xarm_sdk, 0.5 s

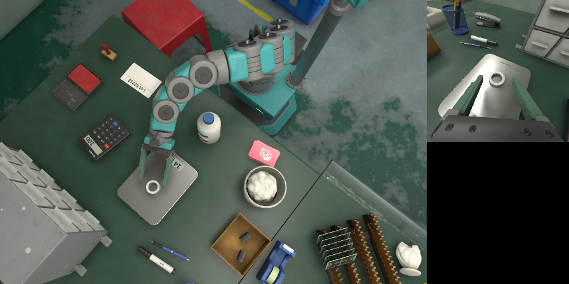R 678 39 59, 74 33 -59, 41 -91 0, 66. Camera 662 265 1060, -19 -15 -97, -64 77 0
arm.set_servo_cartesian([678.4, 38.7, 58.7, -179.8, -53.8, 23.9])
arm.set_gripper_position(701)

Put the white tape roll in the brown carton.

arm.set_servo_cartesian([698.7, 48.6, 36.6, -180.0, -53.9, 23.9])
